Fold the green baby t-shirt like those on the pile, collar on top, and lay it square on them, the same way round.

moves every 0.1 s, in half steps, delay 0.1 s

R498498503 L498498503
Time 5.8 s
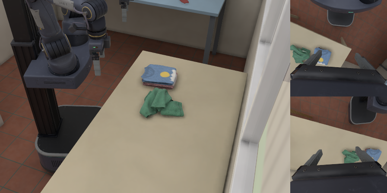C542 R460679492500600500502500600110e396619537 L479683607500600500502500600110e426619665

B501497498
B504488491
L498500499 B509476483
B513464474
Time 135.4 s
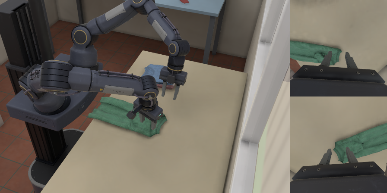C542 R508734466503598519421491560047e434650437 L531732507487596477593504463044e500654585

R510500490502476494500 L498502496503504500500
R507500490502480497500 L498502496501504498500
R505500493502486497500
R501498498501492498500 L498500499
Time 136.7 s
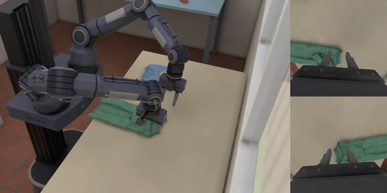C542 R511738466500598519410492543047e438655436 L529737501486598484591507459047e502658577

R501530520497496505500 L490532473510502500500
R500530514495498504500 L489532478507500500500
R499528512496498502500 L490530483507500500500
R499524509 L495528489
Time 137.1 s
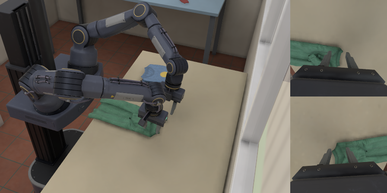C542 R511745469497599516410490542047e443658438 L527744496485599491590510459047e502662568

R499522504 L496524495
R500522503 L497522500
R499522502 L499522502
R499520502 L499520502
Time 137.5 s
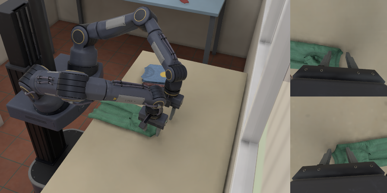C542 R511750470496599516410490541047e445660438 L527750494485599493590511459047e503665564

R497516500 L499516502
R497510500 L499510502
R499504502 L499506502
hold
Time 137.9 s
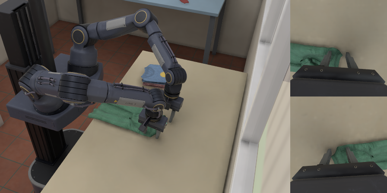C542 R511753470496599516410490542047e446662438 L527753494485599493591510459047e503667564

hold
R496504502500500503496 L496504502500500500496
R493504503500500503491e502510494 L495504504502500501491
R492504504 L492504504e504508505
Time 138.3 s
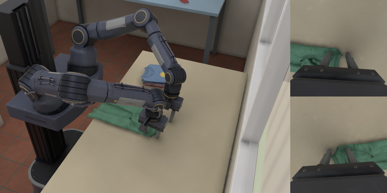C542 R511753470496599515410490542047e446662438 L527753494486599493591510459047e503667564

R489504505500500500490 L491504506502502501486
R488504506 L488504506
R488504506502500501492 L487502505500500503490
R488504506 L488502506
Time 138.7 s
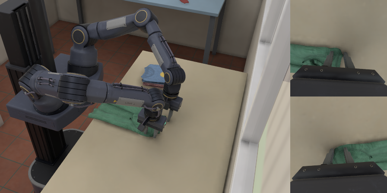C542 R510753470496599515410490542027e446662437 L526754495486599493590510458027e504667565

R492504504502500501496 L492502504499500502497
R490504503 L492502504
R492504504500500500494 L492502504500500500494
R489504505 L491502506
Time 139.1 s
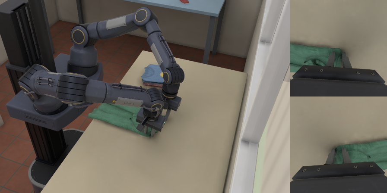C542 R509753471496599516410489541017e445662437 L524753495485599493590511458016e504667566

R492504504500500500492 L492504504500500500492
R489504505500500500492 L491502506500500500492
R489506505 L491504506
hold
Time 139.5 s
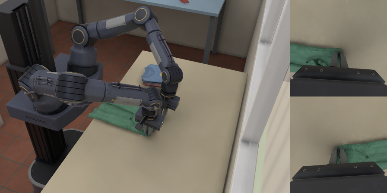C542 R508753472496599516410490541008e444661437 L523753496485599493590511458007e503666566

hold
hold
R496494502498500499500 L496492502500500497500
R496484502498500496500 L496482502496500495500
R496480502497500493500 L496476502496500492500
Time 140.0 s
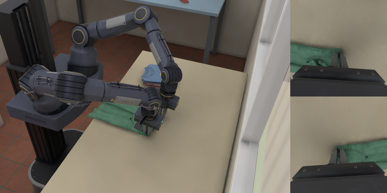C542 R507753472497599515409491541007e444660437 L523753496486599493590510458007e503665567

R496478502496500492495 L498472503496498492500
R495476504497500490500 L493472503496500492500
R494474505497500490500 L492472504496500492500
R492476504497500490500 L492472504494500491500
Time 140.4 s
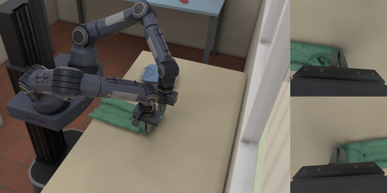C542 R506749472502599513409496541005e440655437 L522748496491599490591504458006e501659570

R490476503495500489500 L489472505494500491495
R488474506495500489500 L487470508494500491500
R485474507497500490500 L484470509497500490500
R484474509497500490500 L481470509495500489500
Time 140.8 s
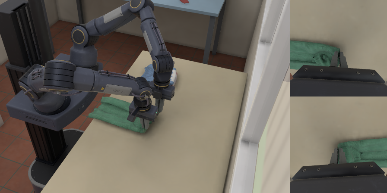C542 R505744473509599510409504542004e435650438 L520742497498599486591496458006e498653574

R483474507495500489500 L480470508495500489500
R479474509495500489500 L478470511495500489500
R478474511495500489500 L475470512495500489500
R475476512495498489500 L474472513494500488500
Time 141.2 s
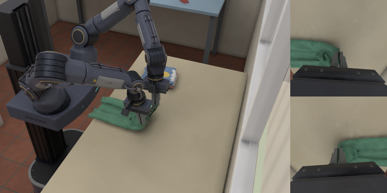C542 R501738475517598507410512541004e429643440 L516736499506598483590488459004e493645577

R474476513494498488500 L471472514494500488500
R471476514495500487500 L467474516492500490500
R470478515496500488500 L464474516494500488500
R468480514496500488500 L463476518494500488500
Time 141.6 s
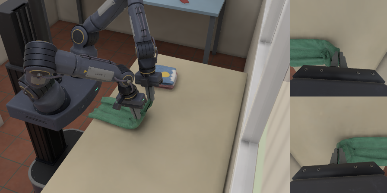C542 R496733477525597504411522540004e422636443 L510730502514597479589479460004e486638582

R465480515495500487500 L461478517494500488500
R463482518495500487500 L459480520494500488500
R463484518494500488500 L458482522494500488500
R461486517494498488500 L458484522494500488500
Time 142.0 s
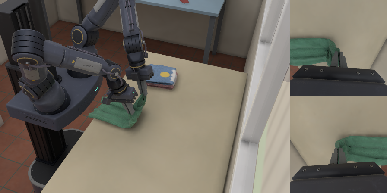C542 R489730480534594501414531539004e413630448 L502726505522594474587469461004e478631587

R460488519495498487500 L456486521495500487500
R457492519495500487500 L453490521495500487500
R460494519496500488500 L456492521494500488500
R478496511497500493500 L474496513
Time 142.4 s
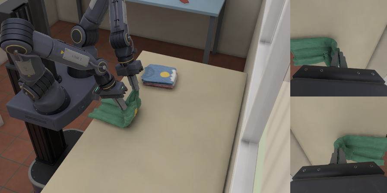C542 R481727484543590497417541537004e404625454 L493723509531590470583460462004e468625590

R492498504 L490498503
hold
hold
hold
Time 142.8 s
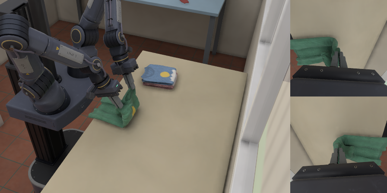C542 R478727485545589496418543537004e402623456 L490723511533589469582457463004e466623591

L499498502500500497500
R500498500
R501498498498500499500 L501498498 B498501500
R502498497 L502498497 B497501500
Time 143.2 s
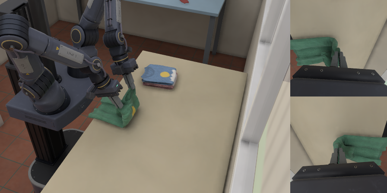C542 R478727485545589496418543537004e401623456 L490723511533589469582456463004e465623591

R504498498 L504498498 B496501500
R506498495 L506498495 B496502500
R509500491 L507500493 B495502500
R509498491 L510500492 B494503500
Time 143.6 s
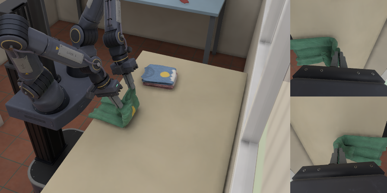C542 R478727485546589496418544537004e401624456 L490723511533589469582456463004e465624591

R509498491 L511498491 B493503500
R511498491 L511498491 B492503500
R515498489 L512498489 B491503500
R515500486 L515498486 B490504500
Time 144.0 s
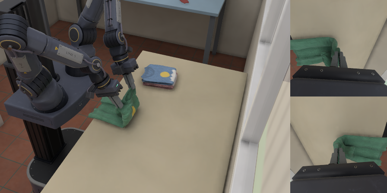C542 R478727485546589496418544537004e400624458 L490723511533589469582456463004e464624592

R515498486e508508486 L515498486 B490504500
R518498485 L518500485 B489504500
R519498484 L518498485 B488504500
R519498484 L519498484 B487505500
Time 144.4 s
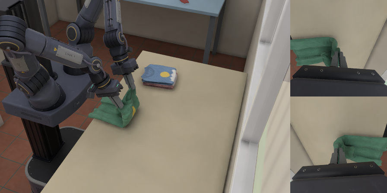C542 R479727485545589496418544537004e398626458 L490723511533589469582456463004e464626593

R519498484 L519498484e522514489 B487505500
R521498481 L523498482e524514487 B486506500
R522500479 L523498482e519512487 B486506500
R522498479 L521498481e516512484 B485506500
